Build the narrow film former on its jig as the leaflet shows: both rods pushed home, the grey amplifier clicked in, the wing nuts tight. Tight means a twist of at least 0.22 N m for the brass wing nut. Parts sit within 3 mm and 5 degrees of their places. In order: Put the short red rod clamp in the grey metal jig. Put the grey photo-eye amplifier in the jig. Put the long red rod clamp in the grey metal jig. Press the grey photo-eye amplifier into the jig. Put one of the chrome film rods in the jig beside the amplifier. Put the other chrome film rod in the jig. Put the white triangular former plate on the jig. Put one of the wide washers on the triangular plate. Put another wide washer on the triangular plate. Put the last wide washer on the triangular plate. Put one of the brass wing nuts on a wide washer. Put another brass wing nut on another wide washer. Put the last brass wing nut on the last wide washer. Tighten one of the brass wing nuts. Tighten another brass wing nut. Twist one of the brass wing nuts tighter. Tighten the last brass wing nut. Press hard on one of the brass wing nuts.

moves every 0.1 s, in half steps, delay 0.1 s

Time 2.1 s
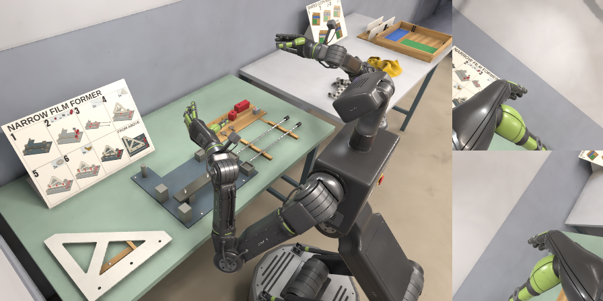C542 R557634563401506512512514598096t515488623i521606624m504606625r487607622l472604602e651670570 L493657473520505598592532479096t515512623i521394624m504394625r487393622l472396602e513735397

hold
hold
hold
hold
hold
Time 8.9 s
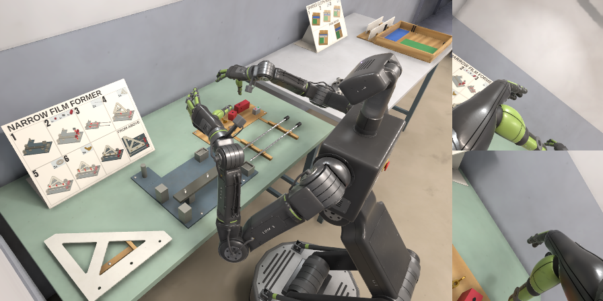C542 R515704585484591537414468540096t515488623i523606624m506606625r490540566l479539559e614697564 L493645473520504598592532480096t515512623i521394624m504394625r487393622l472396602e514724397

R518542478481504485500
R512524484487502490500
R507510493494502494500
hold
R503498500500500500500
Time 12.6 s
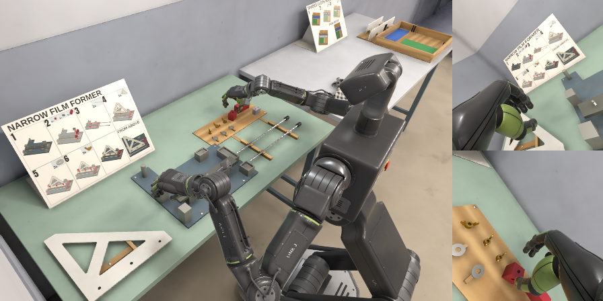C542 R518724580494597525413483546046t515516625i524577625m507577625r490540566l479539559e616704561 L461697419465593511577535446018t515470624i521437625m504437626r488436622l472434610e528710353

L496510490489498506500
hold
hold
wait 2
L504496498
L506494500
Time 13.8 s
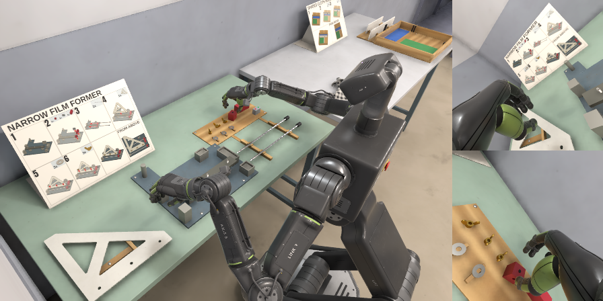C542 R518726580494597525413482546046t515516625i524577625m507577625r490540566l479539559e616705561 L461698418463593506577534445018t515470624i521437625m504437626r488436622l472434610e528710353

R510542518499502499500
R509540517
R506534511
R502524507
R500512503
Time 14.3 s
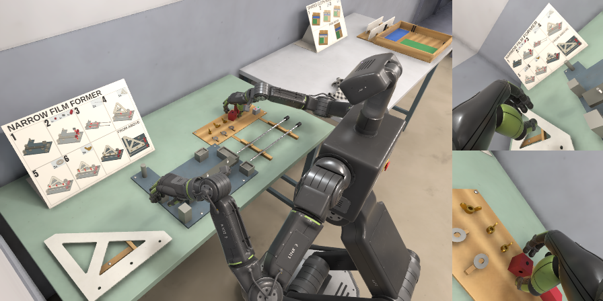C542 R520736584495597525413483547046t515516625i524577625m507577625r490540566l479539559e619708560 L461698418463593506577534445018t515470624i521437625m504437626r488436622l472434610e528710353

hold
hold
Rt500506500i500494500m500494500
Rt500513500i500488500m500488500
Rt500513500i500488500m500488500
Rt500502500i500499500m500499500
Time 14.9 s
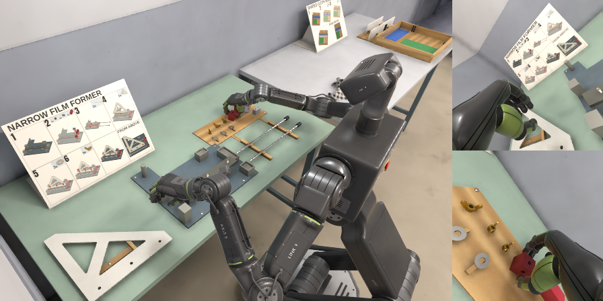C542 R520736584495597525413483547030t515525625i524569625m507569626r490540566l479539559e619708560 L461698418463593506577534445018t515470624i521437625m504437626r488436622l472434610e528710353

Rt501505498i499499499m499499498r500500499l500500499
Rt501512496i499496498m499495497r500500497l500500497
Rt502517495i499493498m499492497l501500497
R503498500t501515496r500500497
Rt501515496i499491498m500491498r500500497l501501498
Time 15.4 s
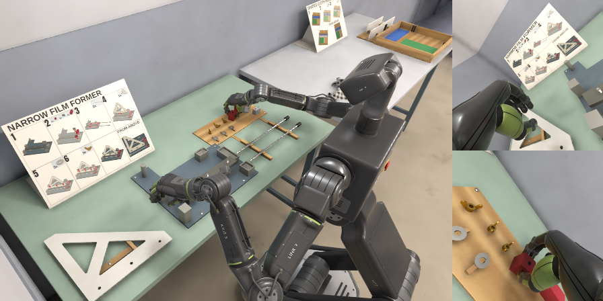C542 R520737584495597525413483547025t515528624i523568625m506568625r490540563l479539557e619708560 L461698418463593506577534445018t515470624i521437625m504437626r488436622l472434610e528710353

Rl501500498
Rt501516495i499491498r500500497l500500498
R503494500r500501497l500500498
R503472500
R503448497r500501498l500501498
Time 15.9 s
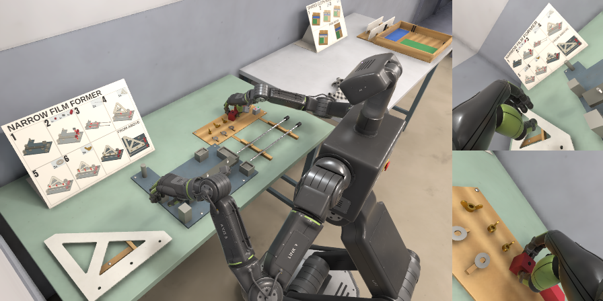C542 R520736584495597525413484547024t515528624i523567625m506567625r490540559l479540554e619708560 L461698418463593506577534445018t515470624i521437625m504437626r488436622l472434610e528710353

R504432479501492501500e499472516
R507432457500482500500
R513452435500472500500r500501499l500501499
R515476420500466500500
R516490413500464500500
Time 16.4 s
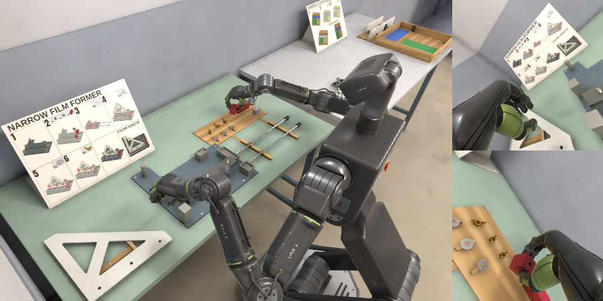C542 R521722573491597524407483533024t515529624i523567625m506567625r490541557l478541552e621703563 L461698418463593506577534445018t515470624i521437625m504437626r488436622l472434610e528710353

R515492415499464501500t500515496r500501499
R513492413497464500500
R513492413499464499500
R515492412500464500500
R516490413499464501500
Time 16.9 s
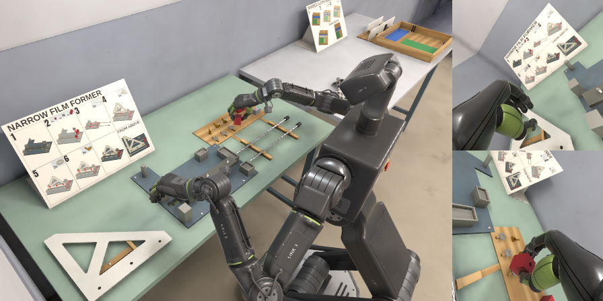C542 R524720550484597520401483500024t514528624i523567625m506567625r490542556l478542551e623705563 L461698418463593506577534445018t515470624i521437625m504437626r488436622l472434610e528710353

R516490413497464500500
R515490415499464499500
R513490413500464500500
R515492412500462500500
R515492415500464500500
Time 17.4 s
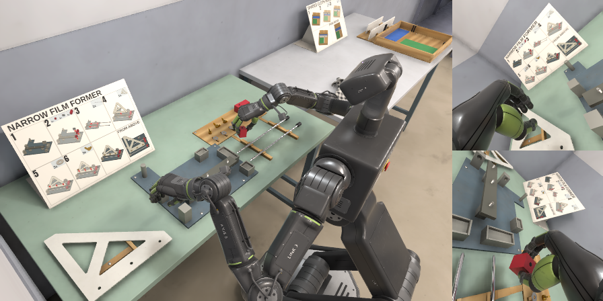C542 R527718523478597512408483464024t514528624i523567625m506567625r490542556l478542551e620705562 L461698418463593506577534445018t515470624i521437625m504437626r488436622l472434610e528710353

R513490416499464501500
R515490415497464500500
R515492415499464499500
R514500419500466500500
R512512426499470501500
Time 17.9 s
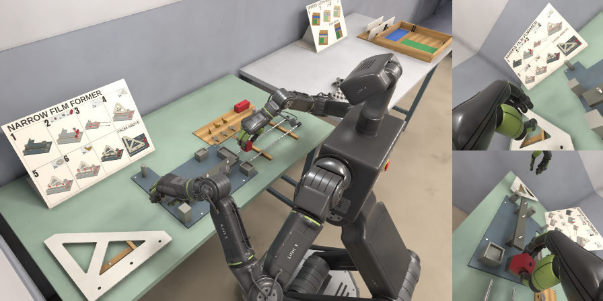C542 R530717502476597505422483439024t514528624i523567625m506567625r490542556l478542551e611706559 L461698418463593506577534445018t515470624i521437625m504437626r488436622l472434610e528710353

R510526452499480501500
R507534479500490500500
R503524497
hold
hold
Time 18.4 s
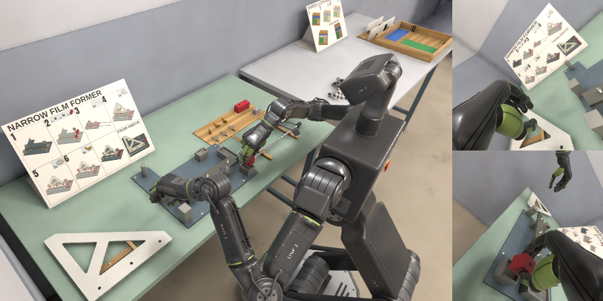C542 R531723494475597502431483430024t514528624i523567625m506567625r490542556l478542551e611710556 L461698418463593506576534445018t515470624i521437625m504437626r488436622l472434610e528710353

R503498500
hold
R503500500503500503500t502515496m499491496r499501500
R503502500507500504500
R501504499511502505500
R503504497511502505500
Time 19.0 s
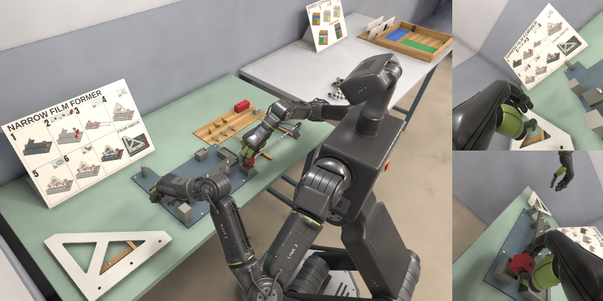C542 R531724493472596507431485429024t515528624i523567625m506567625r490543556l478542551e610710556 L461698418463593506577534445018t515470624i521437625m504437626r488436622l472434610e528710353

R503506497511500505500
R504506498513500504500
R504506498513502504500
R501504499511502505500
R501508499507500504500
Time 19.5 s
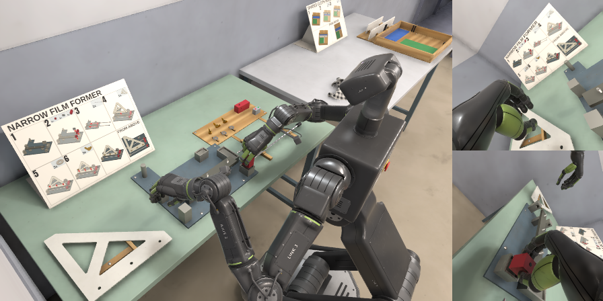C542 R531726493469593517431490429024t515528624i523567625m506567625r489543556l478542551e609711555 L461698418463593506577534445018t515470624i521437625m504437626r488436622l472434610e528710353

R504514498504500501500
R503516500
R501514501501500501500
hold
R503502500
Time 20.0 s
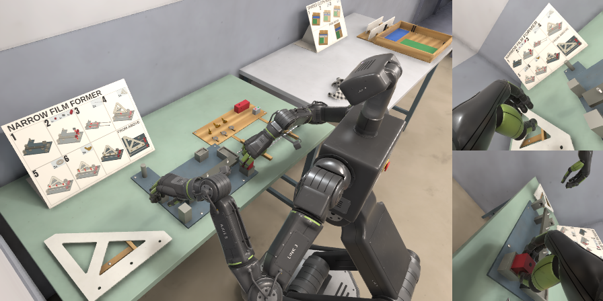C542 R531730493468593519431491428024t514528624i523566625m506567625r489543556l478542551e610712554 L461698418463593506577534445018t515470624i521437625m504437626r488436622l472434610e528710353

hold
hold
Rt501512497i500494499m500494498
Rt500504499i500498499m500498499
Rt500499500i500501500m500501500
Rt500497500i500503500m500503500
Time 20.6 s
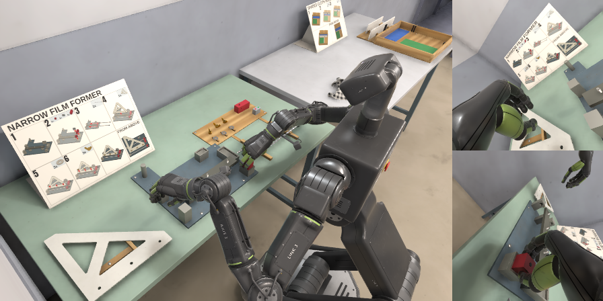C542 R531730493468593519431491428025t514527624i524567625m506568625r489543556l478542551e610712554 L461698418463593506577534445018t515470624i521437625m504437626r488436622l472434610e528710353

Rt500495500i500505500m500505500
Rt501493500i500507500m500506500r500498503l501498502
Ri500504500m500504500r500499503l501497503
Rr500498507l501498505
R503494503t500494500i500505500m500505500
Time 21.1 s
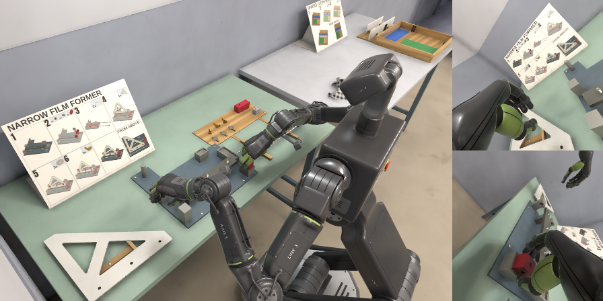C542 R531730493468593519431491428039t515520624i524574625m506574625r490541559l479539554e610712554 L461698418463593506577534445018t515470624i521437625m504437626r488436622l472434610e528710353

R503472508t500492500i500508500m500508500r500500504l500500503
R506450520497500500500r500500502
R511444549493498499500r500500502l500500502
R516448579487496499500
R521456600487496499500l501500502
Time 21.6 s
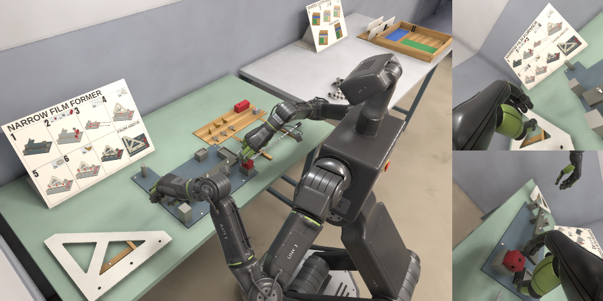C542 R533719503468594514432488428055t515512624i524582625m506582625r490541565l478539558e615706560 L461698418463593506577534445018t515470624i521437625m504437626r488436622l472434610e528710353

R522466607490498499500r500500501
R522476607496498499500
R521484606500500497500
R521492606504500496500
R522498607507502496500
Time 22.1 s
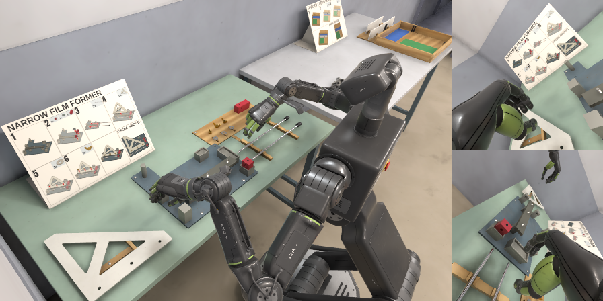C542 R538714528470595510432486428056t515512624i524582625m506582625r490541566l479539560e633698567 L461698418463593506576534445018t515470624i521437625m504437626r488436622l472434610e528710353

R524500608510502496500
R524498608510502496500
R521500606508502497500
R520502604507502496500
R521508603506500494500
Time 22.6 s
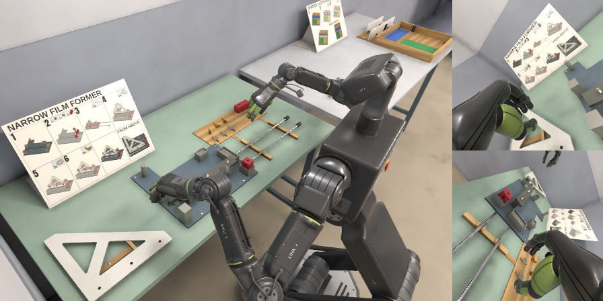C542 R544714558473595518431494428056t515512624i524582625m506582625r490541566l479539560e641693569 L461698418463593506576534445018t515470624i521437625m504437626r488436622l472434610e528710353

R519514599503500494500e504486504
R519524593500502492500
R518528589497502489500
R515534583494500489500
R513538576493500487500
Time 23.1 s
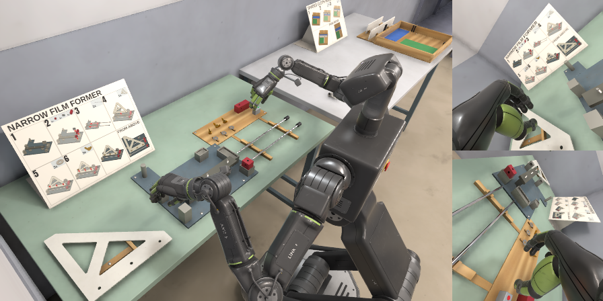C542 R549720583481597517430499428056t515512624i524582625m506582625r490541566l479539560e638692569 L461698418463593506576534445018t515470624i521437625m504437626r488436622l472434610e528710353

R513534565494500489500
R510526548494500492500
R505512527
R503502508
hold
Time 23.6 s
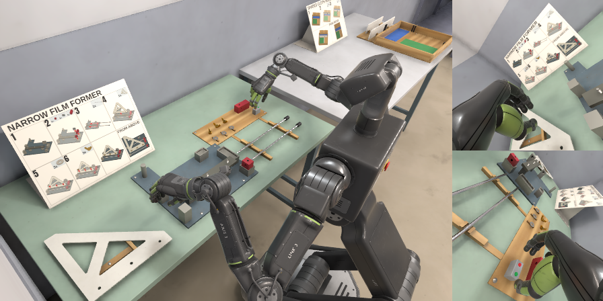C542 R551727596488599511431499428056t515512624i524582625m506582625r490541566l479539560e631691569 L461698418463593506576534445018t515470624i521437625m504437626r488436622l472434610e528710353

hold
R500522503501500499500
R499544507
R497546506
R497534503
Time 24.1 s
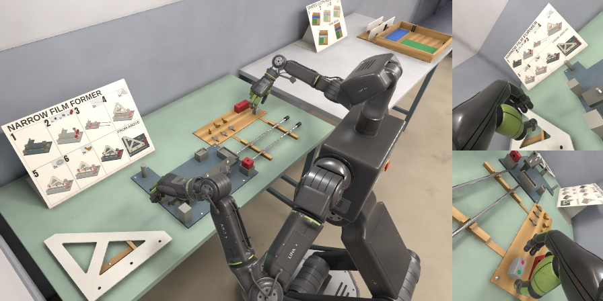C542 R551734597489599512431501428056t515512624i524582625m506582625r490541566l479539560e630694568 L461698418463593506577534445018t515470624i521437625m504437626r488436622l472434610e528710353

R499518501501500501500
hold
hold
Rt500507500i500494500m500494500
Rt500513500i500488500m500488500
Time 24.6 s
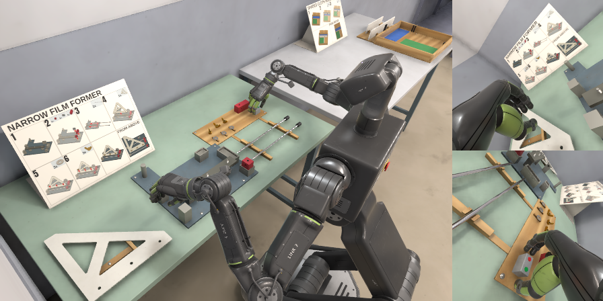C542 R550737597488599512431501428055t515512624i524582625m506582625r490541566l479539560e630695568 L461698418463593506576534445018t515470624i521437625m504437626r488436622l472434610e528710353

Ri500488500m500488500
Rt501500500i500500501m501500500
Rt501504499i499500500m500500499r500500499l500500499
Rt501512498i499497499m500497498r500500497l500500498
Rt501519496i499490498m500491498l501500497
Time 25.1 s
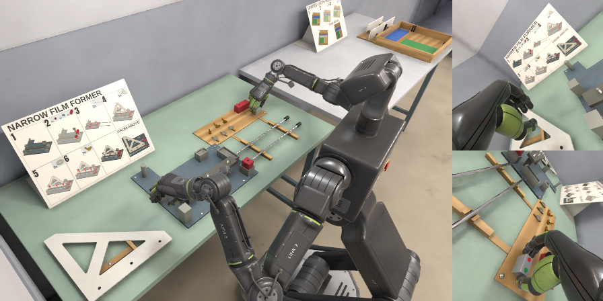C542 R550737597488598512431501428038t515521624i523574626m506574625r490541566l479539559e630695568 L461698418463593506577534445018t515470624i521437625m504437626r488436622l472434610e528710353

Rm500491498r500500497
Ri500490498m500490498r500500497l501501497
hold
Rt501517496r500500497l500500498
R501494499l500500498
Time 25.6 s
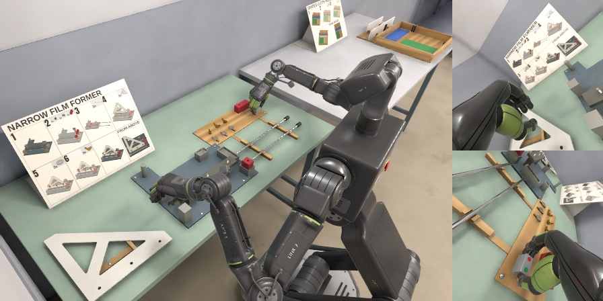C542 R550737597488598512431501428035t515522624i524572625m507572625r490541561l479540555e630695568 L461698418463593506576534445018t515470624i521437625m504437626r488436622l472434610e528710353

R501472499r500501497l500500498
R498448496
R488434480r500501497l500501498
R474434461
R455454440e482486502
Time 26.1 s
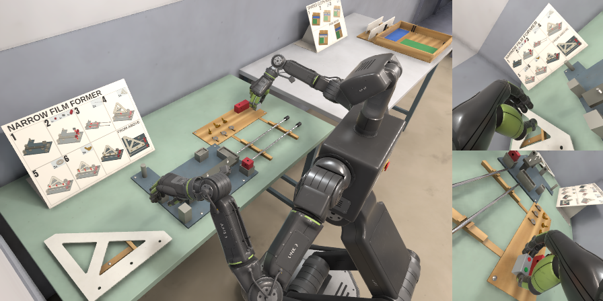C542 R547725593488598513431501428035t515522624i524572625m507572625r490542557l478540552e629691569 L461698418463593506576534445018t515470624i521437625m504437626r488436622l472434610e528710353

R442476425t502517496r500501499l500501499
R439488417
R438490414
R440492415
R439490417
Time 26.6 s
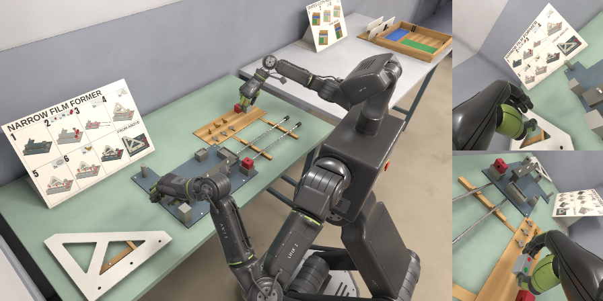C542 R531721572488598513431501428035t516522624i524572625m507572625r490542556l478541551e620692567 L461698418463593506577534445018t515470624i521437625m504437626r488436622l472434610e528710353

R439490417
R439490417
R439490417500502500500e442494480
R439490417e441490477
R439490417
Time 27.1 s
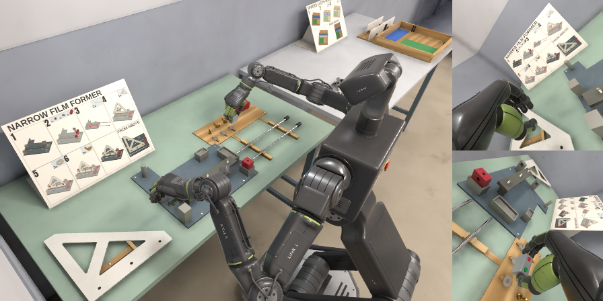C542 R515719552489599513430501429035t516522624i524572625m507572625r490542556l478541551e605691562 L461698418463593506577534445018t515470624i521437625m504437626r488436622l472434610e528710353

R439490417
R439492417
R440490418
R440490418
R440492418
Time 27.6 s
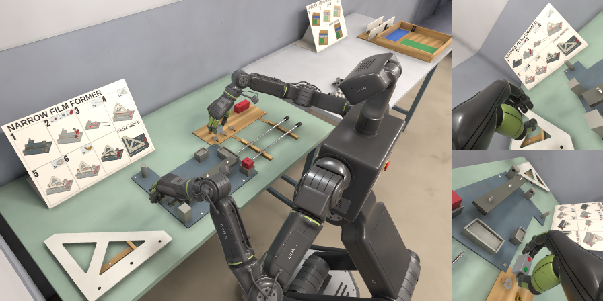C542 R496717527489599513430501429035t516522624i524572625m507572625r490542556l478541551e587689551 L461698418463593506577534445018t515470624i521437625m504437626r488436622l472434610e528710353

R443498424
R450510433
R469526457
R488534480
R500524497
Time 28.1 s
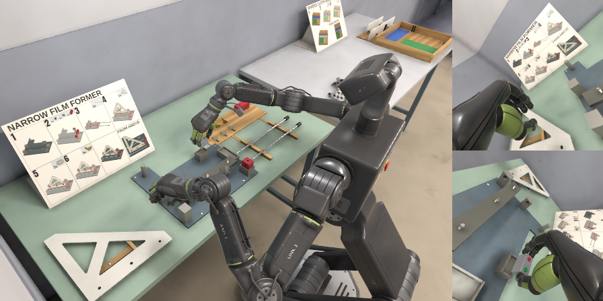C542 R485721513489599513430502429035t516522624i524572625m507572625r490542556l478541551e577690540 L461698418463593506577534445018t515470624i521437625m504437626r488436622l472434610e528710353

R504508501
hold
hold
R501508499499500499500
R499518499
